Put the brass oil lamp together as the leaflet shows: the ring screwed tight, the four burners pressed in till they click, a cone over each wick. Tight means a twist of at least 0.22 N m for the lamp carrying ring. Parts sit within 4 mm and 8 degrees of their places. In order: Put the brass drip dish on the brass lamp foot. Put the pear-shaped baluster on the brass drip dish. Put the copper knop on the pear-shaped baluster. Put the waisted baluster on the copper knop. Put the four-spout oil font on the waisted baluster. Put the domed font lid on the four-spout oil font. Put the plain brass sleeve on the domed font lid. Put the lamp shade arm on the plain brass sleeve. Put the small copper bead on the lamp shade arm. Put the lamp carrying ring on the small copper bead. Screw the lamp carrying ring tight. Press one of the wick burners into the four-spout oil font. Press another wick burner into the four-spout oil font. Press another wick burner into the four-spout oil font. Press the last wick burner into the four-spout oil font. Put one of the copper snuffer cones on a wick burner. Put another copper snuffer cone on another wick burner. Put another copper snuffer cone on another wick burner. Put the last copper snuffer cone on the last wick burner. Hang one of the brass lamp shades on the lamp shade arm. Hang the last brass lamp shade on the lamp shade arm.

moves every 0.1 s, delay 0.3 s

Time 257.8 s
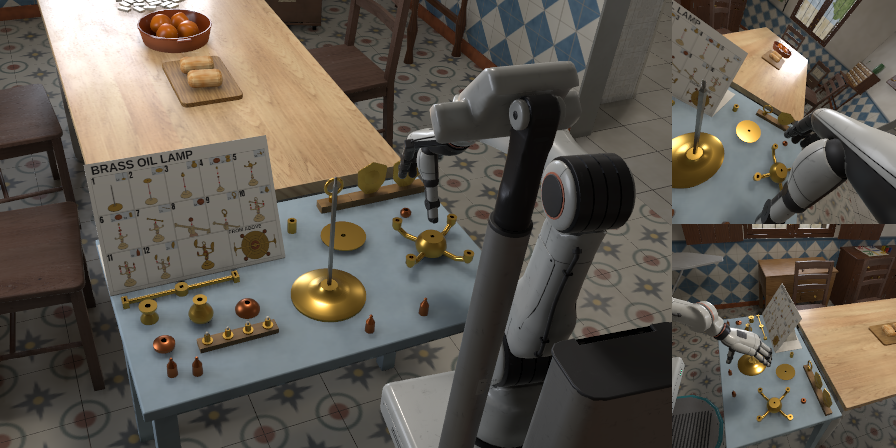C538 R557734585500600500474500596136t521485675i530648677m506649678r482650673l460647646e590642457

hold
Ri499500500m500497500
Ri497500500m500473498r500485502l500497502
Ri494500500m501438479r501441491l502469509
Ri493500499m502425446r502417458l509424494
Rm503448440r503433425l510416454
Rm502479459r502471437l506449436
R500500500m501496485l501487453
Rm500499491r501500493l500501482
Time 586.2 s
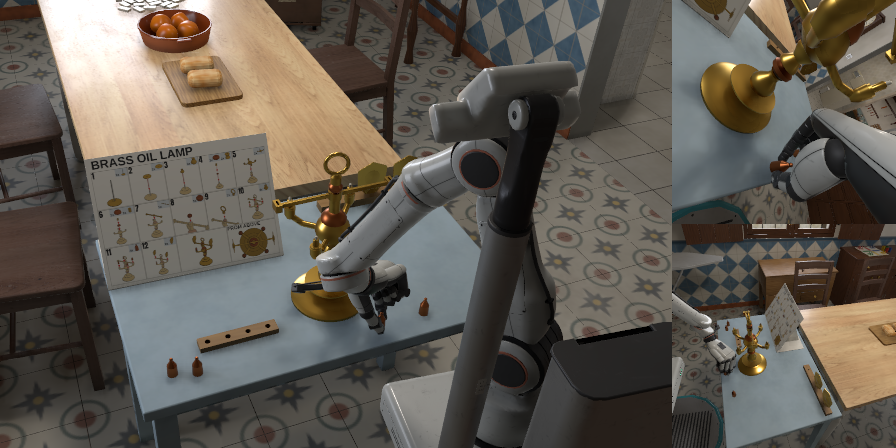C538 R539789545533594494526497597005t522547676i522585678m510562596r486558585l470557576e564645484

R480457482499510499500m500501497r500502498l500501498
R480455487498510500500
R479454492498510500500i501492498m499502498r499502499
R478452498499511499500
R479453504499510499500
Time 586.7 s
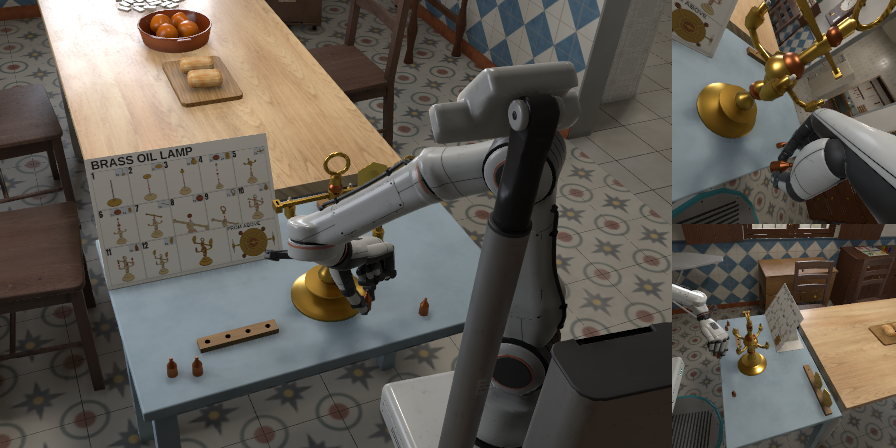C538 R528765535531594490542496591005t522547676i522584678m510563590r486559580l469559573e573642476

R479454510498510499500
R479455516499510499500
R476460522499509499500
R474470528499508499500
R473481532500508499500
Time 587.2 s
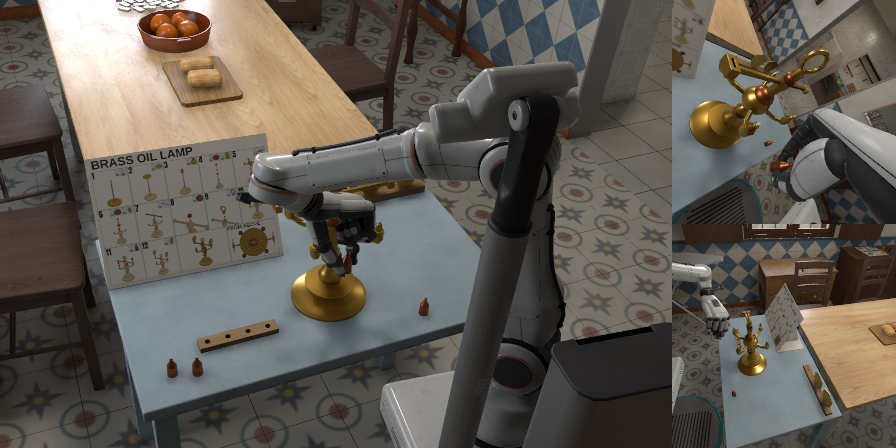C538 R516739536528594483559497581006t522548676i522585678m509565589r486561580l469559572e572643476

R477495530500506500500
R484506522500503500500
R493510511
R499508504
R501503500
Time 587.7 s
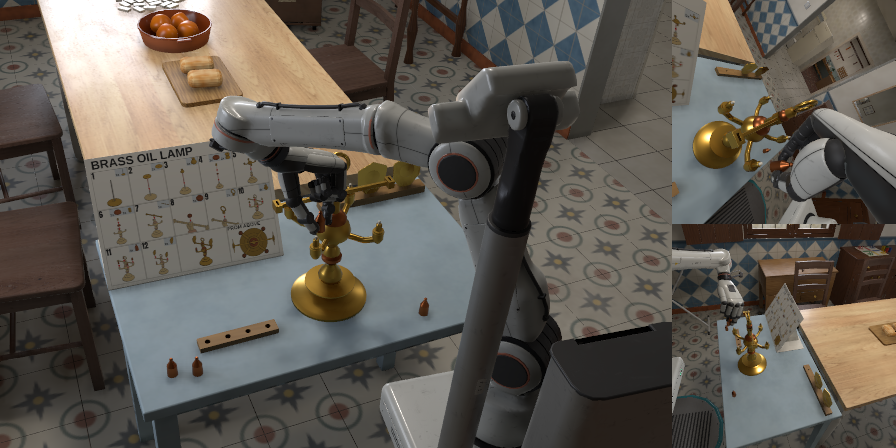C538 R503729551526594478569497572006t522548676i522585678m509565589r486561580l469559572e556648486

hold
hold
hold
hold
hold
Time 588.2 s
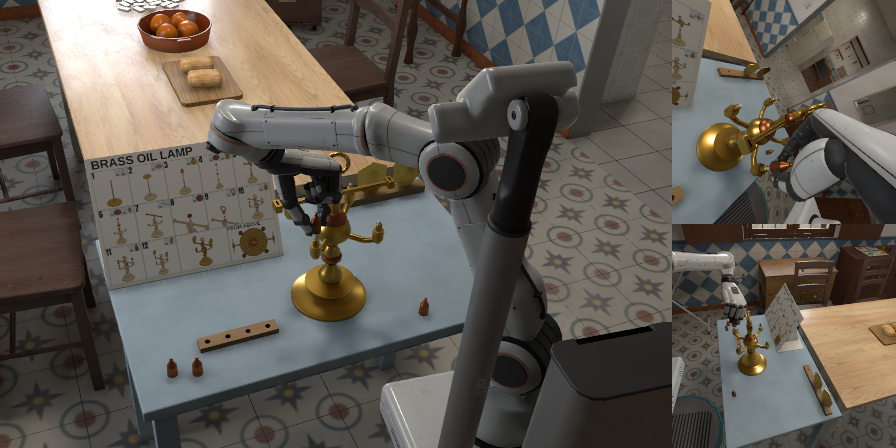C538 R502732552526594478569497572006t522548676i522585678m509565589r486561580l469559572e553650488

hold
hold
R501499500500501500500
hold
R502499499
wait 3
R501500500
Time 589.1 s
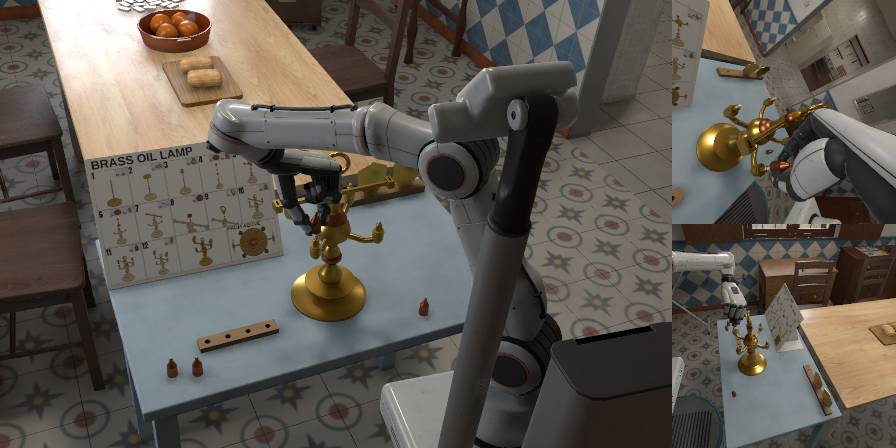C538 R502732552526594478570497572006t522548676i522585678m509565589r486561580l469559572e553650489

R502502499
R502503499
R502502499
R502502499
R503503499
R502503499
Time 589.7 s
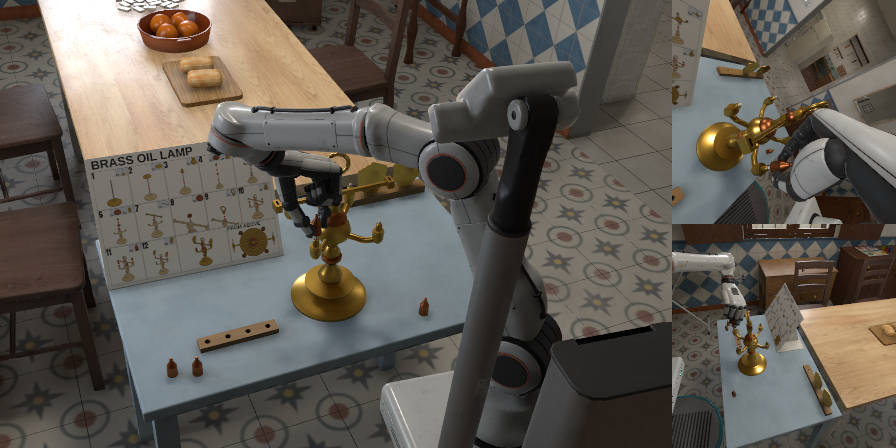C538 R502733552526594478570497572006t522548676i522585678m509565589r486561580l469559572e553650488

R502503499
R501504499
R501505500
R501504500
R502504499
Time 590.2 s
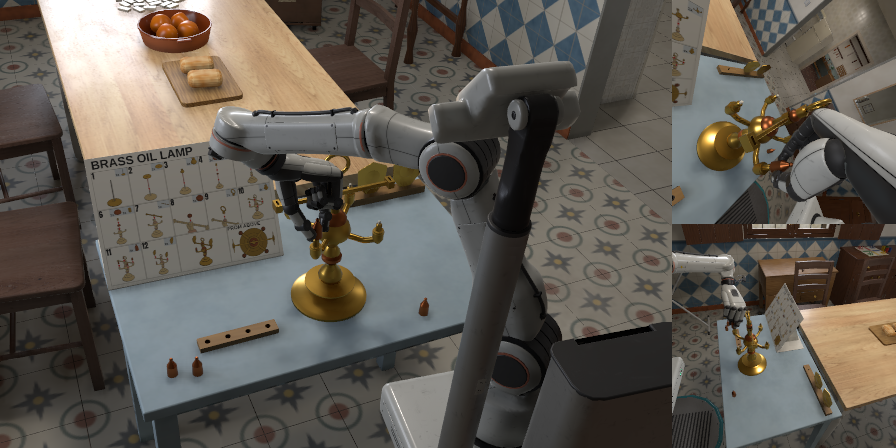C538 R503735552526594478570497572006t522548676i522585678m509565589r486561580l469559572e553650488

R501504499
R501504500
R501504500
R502505499
R502504499
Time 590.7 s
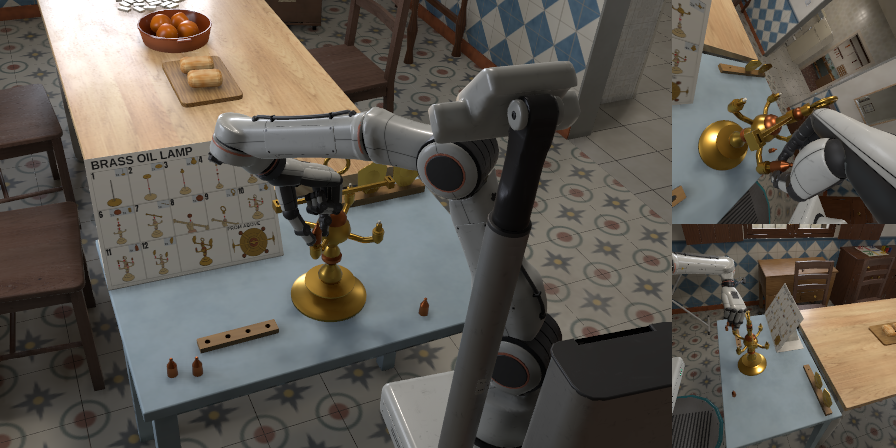C538 R502738552526594478570497572006t522548676i522585678m509565589r486561580l469559572e553651489

R501503499
R501502500
R501503500
hold
R501499500
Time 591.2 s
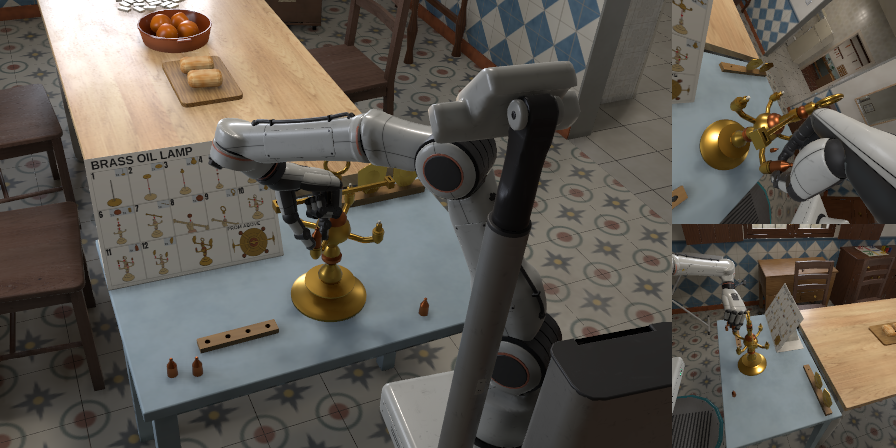C538 R502740552526594478570497572006t522548676i522585678m509565589r486561580l469559572e552651489

R502499499
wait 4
Rt502508498
R501499500t501504499i501496499
R501498500t499500500i500501500
R500496500t500499500
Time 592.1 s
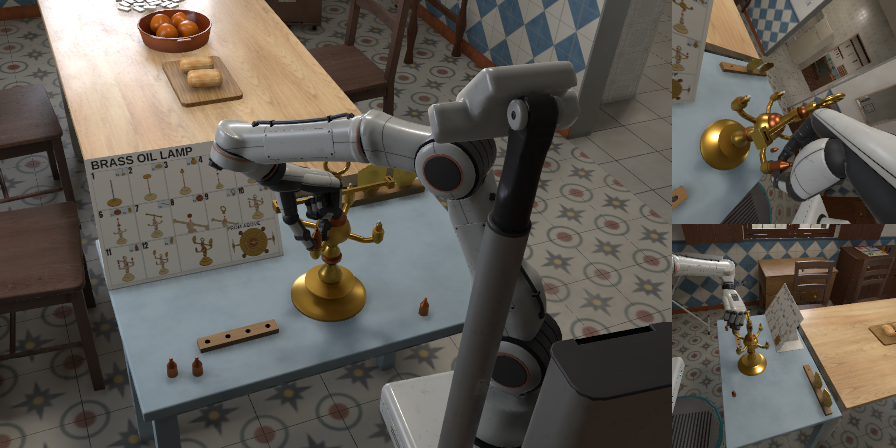C538 R503741552526594478570497572006t522548676i522585678m509565589r486561580l469559572e552651489

R498488502t500498500i500502500
R496478503500499500500t500498500i499502500
R499470500500495500500t500496500i499504500
R506468494500491501500t500491500i499509500m500497505r500500504l501498505
R520474487501488501500m500499505r500498505l500498504
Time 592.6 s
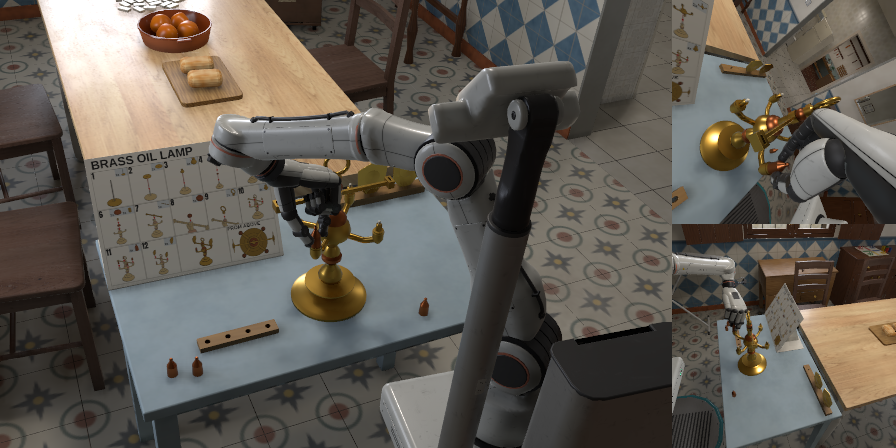C538 R502737553526594478570497572009t522545676i523587678m509565589r486561580l469559572e552651489

R534486482501488502500m500499510r500497510l501498508
R543503484502492503500i500502500m500500506
R546517489502496503500t500499500r500501505l500500504
R546526494502498503500m500500503r500500503l500500502
R546529498502500503500m500500503r500500503l501500502
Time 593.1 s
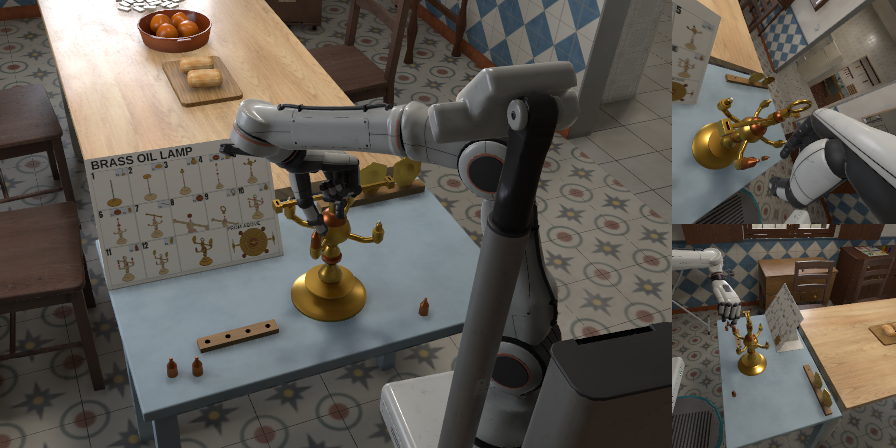C538 R511726547527595485555498583022t521537676i522597678m509562597r486558588l469556579e566644480

R546532503502500503500m500500503
R543533507503499503500m500500503r500499501l501499502
R539535511503499503500m500500503
R536536515502499502500m500500503
R533537519502499502500
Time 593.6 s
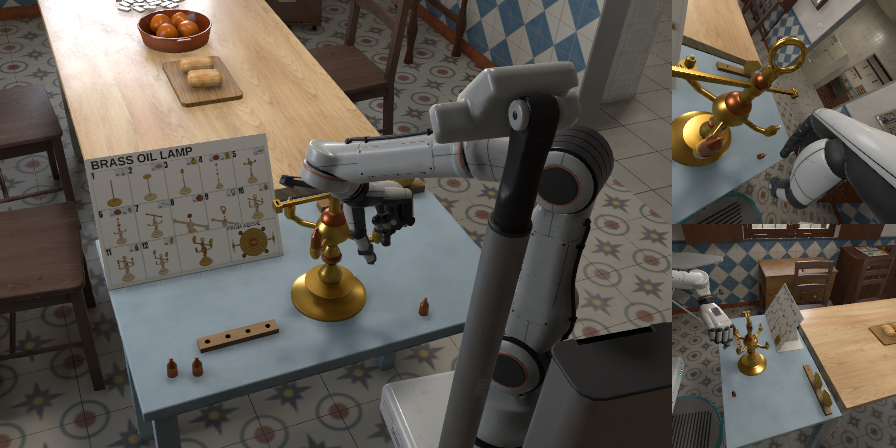C538 R536742546521597489553498585022t521536676i522598678m509562602r486558593l470556583e587641469

R529536522503498502500
R527537524
R524538525502498501500
R519537521
R515535514503499501500
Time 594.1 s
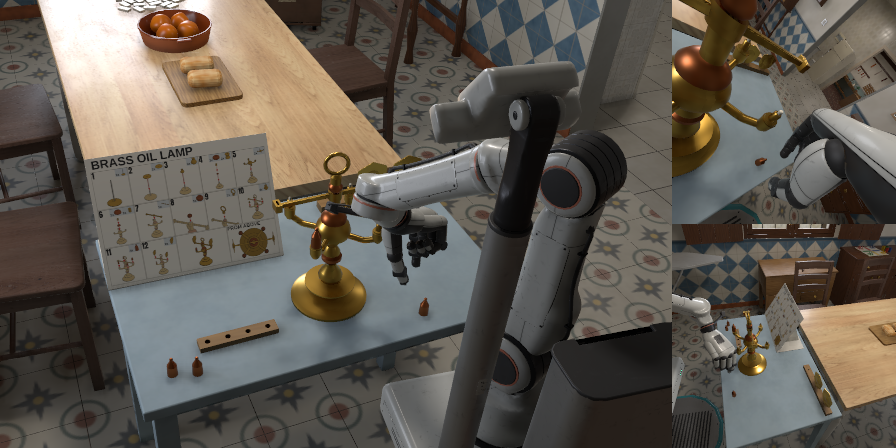C538 R554763555517598492550498586022t521536676i522598678m509562605r486557594l470555585e590641467

R509525507
R505516502502500500500
R502506501
hold
hold
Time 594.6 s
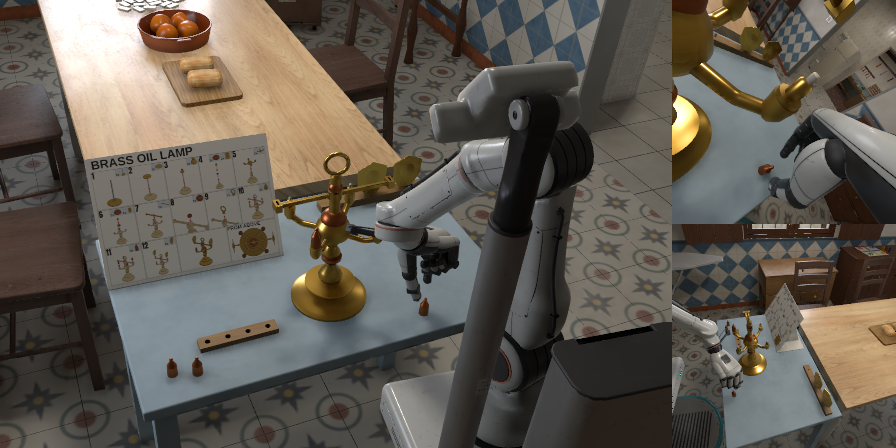C538 R562781563516599493549498587022t521536676i522598678m509562605r486557594l470555585e582642478

hold
R500500500
hold
hold
hold
hold
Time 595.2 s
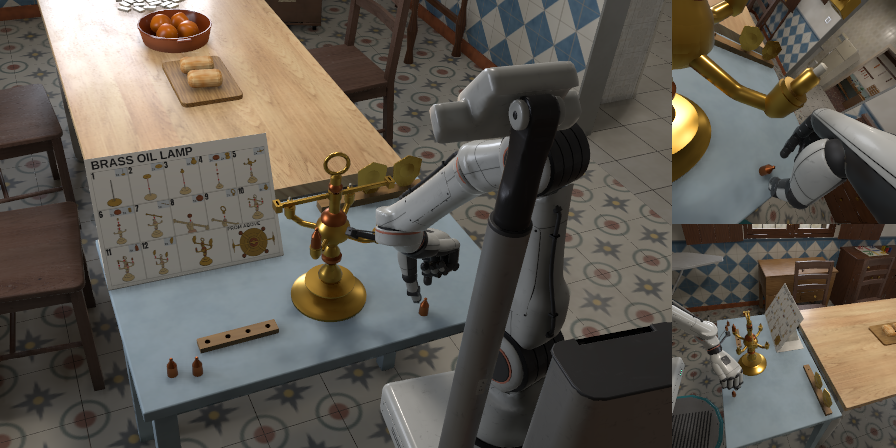C538 R562782563516599494549497587022t521536676i522598678m509562605r486557594l470555585e581642479

hold
hold
R500500501
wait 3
R504511502
R507523505
R508530504
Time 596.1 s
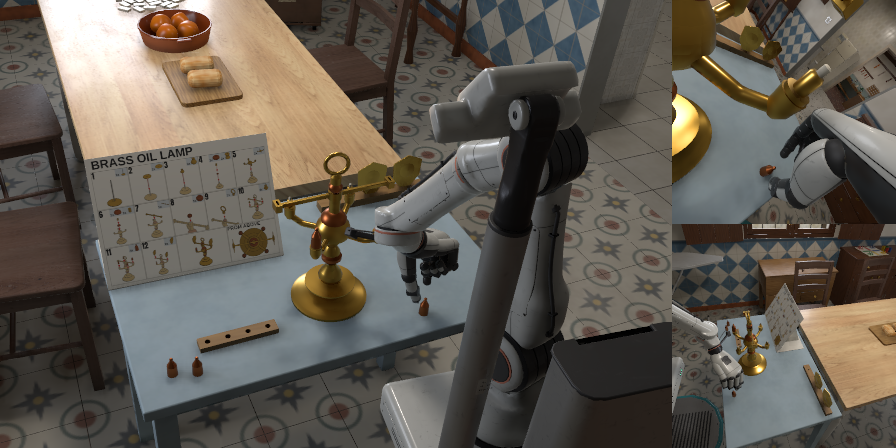C538 R562782563516599494549497587022t521536676i522598678m509562605r486557594l470555585e580642479

R506529502500500500500
R505523500
R503514499
R502506498
hold
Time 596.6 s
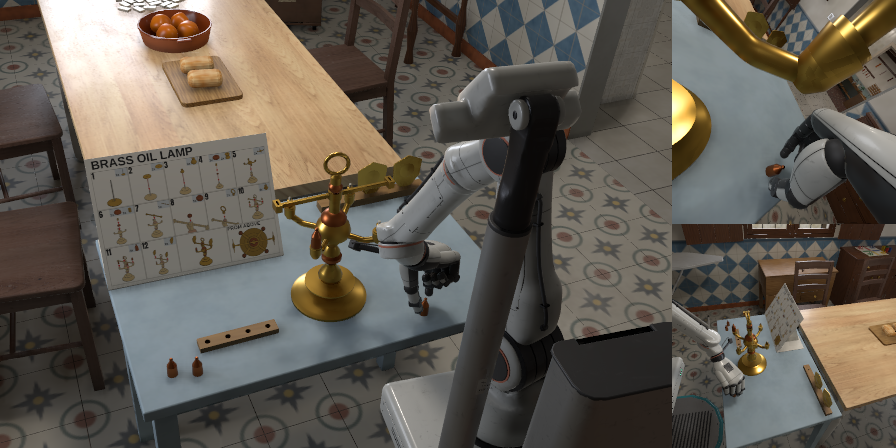C538 R565793565516598494549498587022t521536676i522598678m509562605r486557594l470555585e574644489

hold
hold
hold
Rt500505500i500494500
Rt500511500i500488500
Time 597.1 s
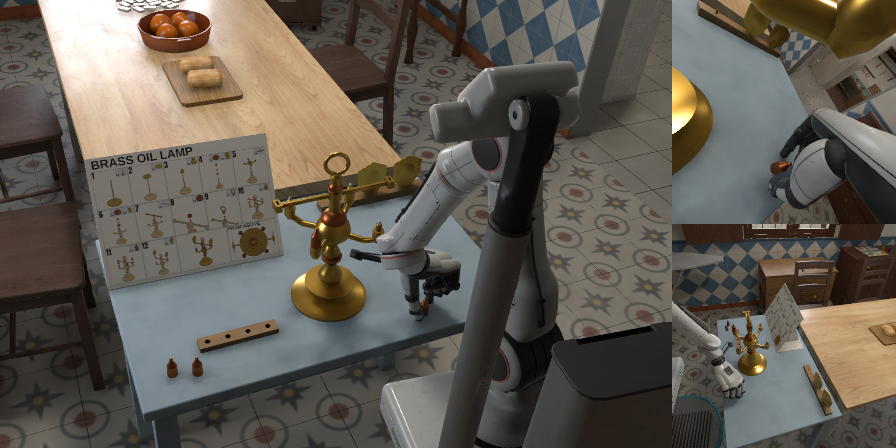C538 R566797565516598494549497587022t521536676i522598678m509562605r486557594l470555585e572646493

Rt500511500i501487500
Rt500511500i501488500
Rt500508500i501494500
Rt500501499i500496498
R501500500t501504497i501493496m500500497r500501497l500501497
Rt501508497i501489496m500499495r500500496l501500496
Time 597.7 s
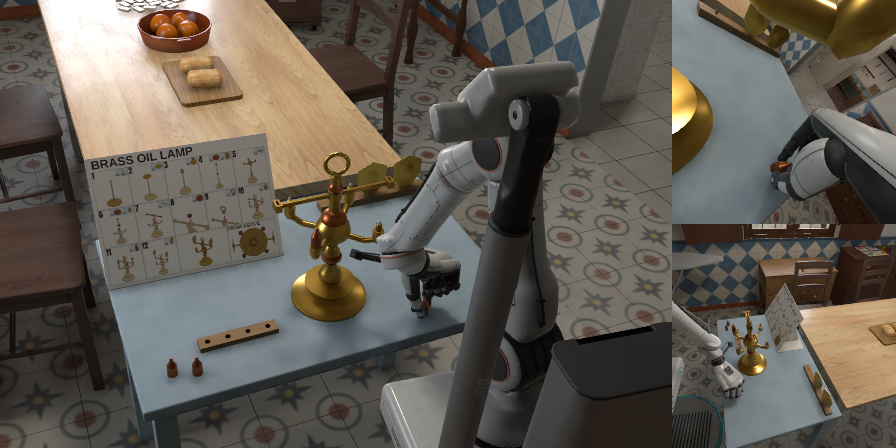C538 R566797565516598494549497587005t521547677i522585679m509562605r486557594l470555585e572646493

R500494500i501492497m500500495r500500496l501501496
R500483500t501510497i501492498m500500495r500500496l501501496
R498470501500501500500m500500496r500500496
R495459501500502500500m500500496r500501496l500501497
R491452502500503499500t500508498m500500496r500501496l500501497
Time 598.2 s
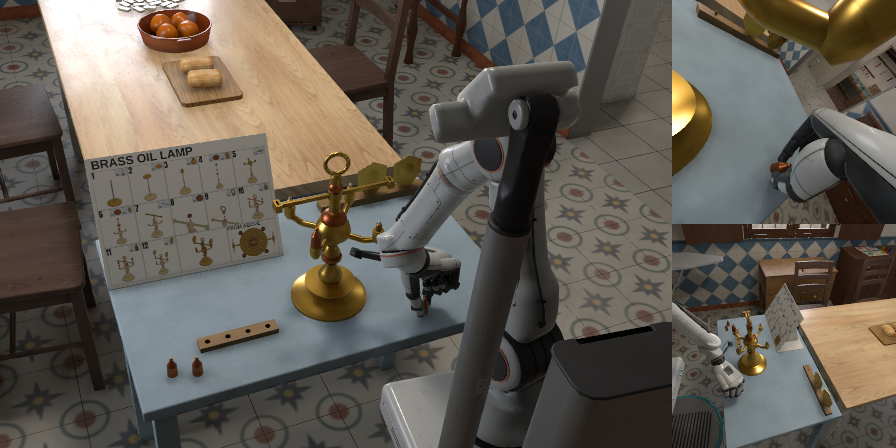C538 R566795565516598494549497587005t522546676i522583678m509562600r486557589l470556580e573645492

R489449502499504499500m500500496r500501496l500501497
R487449502499503500500m500500496r500501496l500501497
R486449502499502500500m500500496l500501497
R485447502499502500500m500501497r499502498l500501498
R485450501
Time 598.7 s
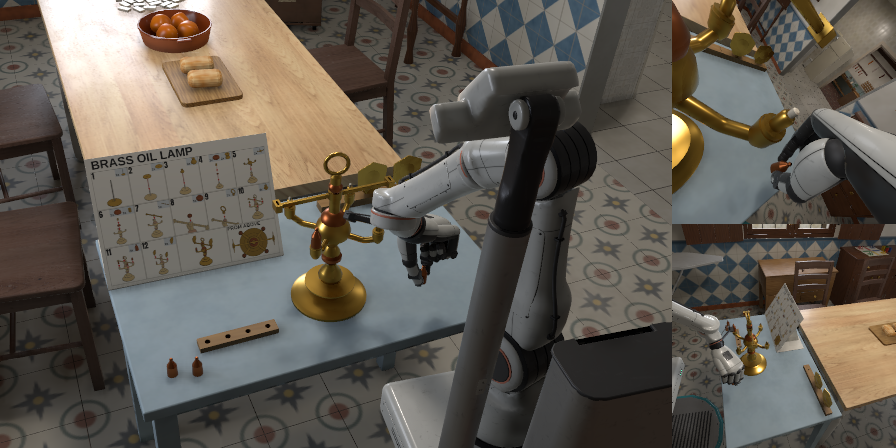C538 R561771565516598494553496585005t522547676i522584678m509562594r486558583l469558575e582641476

R484449501m500501498r499502499
R484449501499499500500
R481453501499497500500
R474460501499497499500
R468472501499497499500
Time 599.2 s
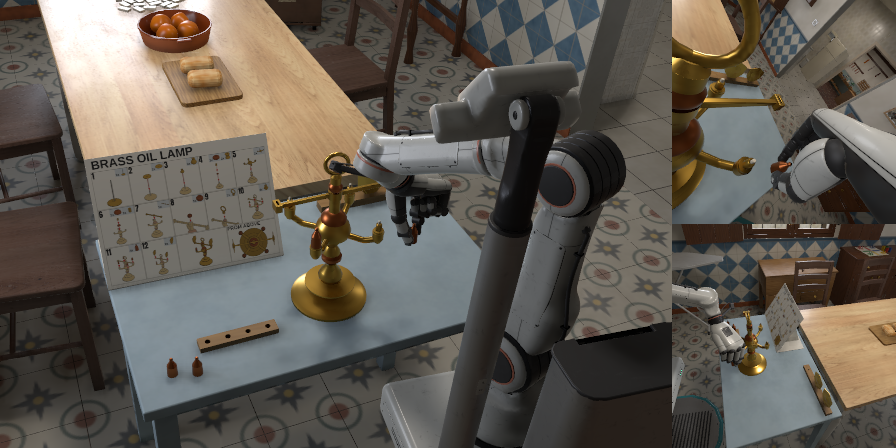C538 R553743566516599494555496584006t521546676i522584678m510564589r485560580l469559573e589641467

R466489501499496500500
R473503501
R486510501
R496509500500499501500
R500504500
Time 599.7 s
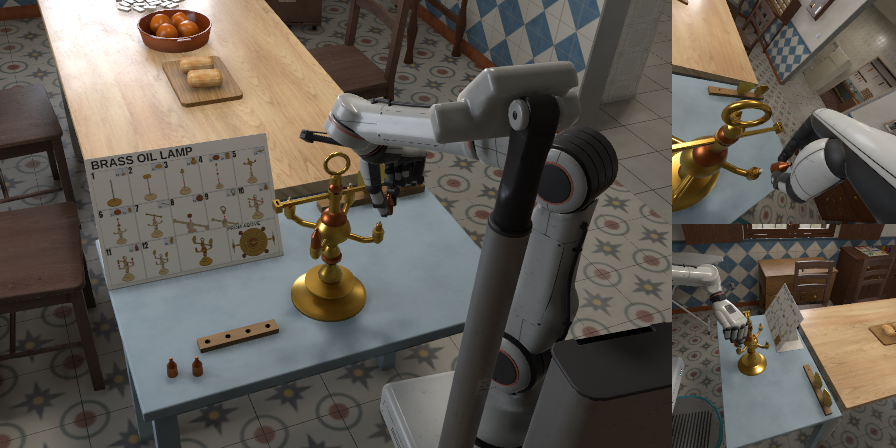C538 R537729567517598494549497587006t521546676i522584678m510564589r485560580l469559572e588641469

hold
hold
hold
hold
hold
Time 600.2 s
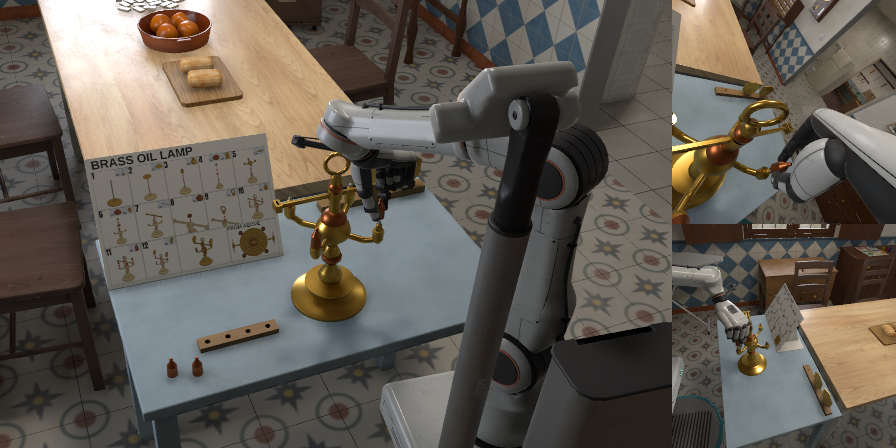C538 R535732567517598494548497587006t521546676i522584678m510564589r485560580l469559572e585641471

hold
R501500500
R502502500
R502504499
R502504499
R502503500
R501504500
R501504500
R501505500
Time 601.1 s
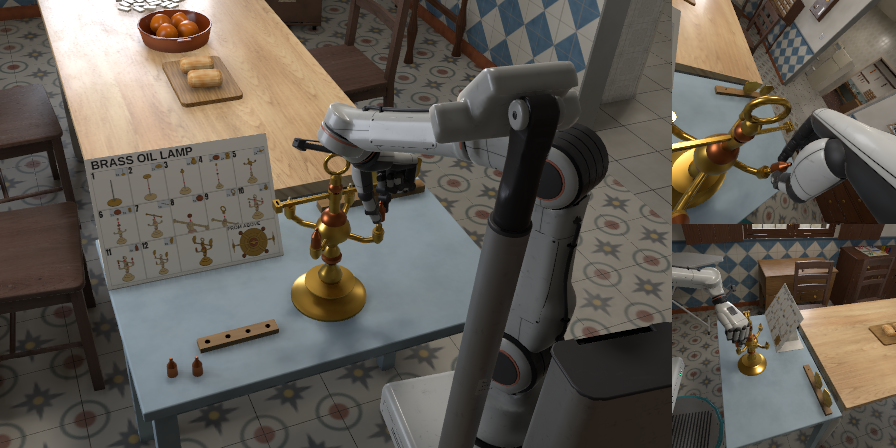C538 R535733567517598494548497587006t521546676i522584678m510564589r485560580l469559572e585641471

R501504500
R501505499
R501505499
R501505500
R501504500
